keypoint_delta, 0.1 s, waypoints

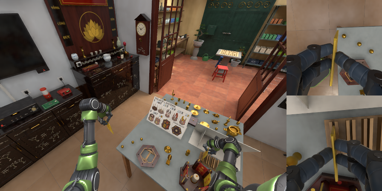R 526 910 439, 5 99 13, 82 3 -57, 0, tips 0 -8 145, 12 8 146, -12 7 146. L -259 625 505, -11 99 9, 69 1 73, 0, tips 0 7 145, 12 -8 146, -12 -8 146. Base. Head -6 38. Camera 1841, 0 62 79, 100 0 0

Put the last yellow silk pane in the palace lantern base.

R500480500500500500500500500t500514493i500489495m500488495 L499501498501499503501499503t500487494i500512494m500514493 B500500500
